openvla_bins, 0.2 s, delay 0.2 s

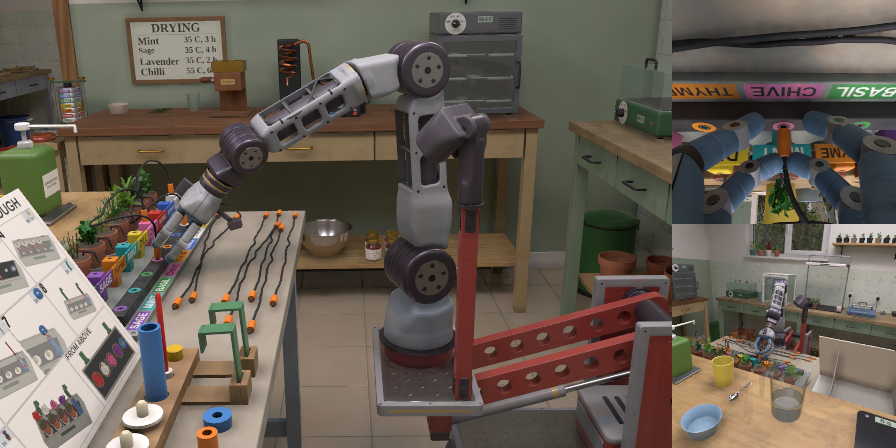R -333 44 1330, -63 75 20, 4 29 -96, 30, tips 18 -23 147, 18 23 146, -18 9 144, -18 -9 144. Base. Camera 1295, -2 -95 -30

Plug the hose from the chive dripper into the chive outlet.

128 129 129 128 128 128 61 128 128 128 128 128 128 128 128 128 128 128 128 128 128 128
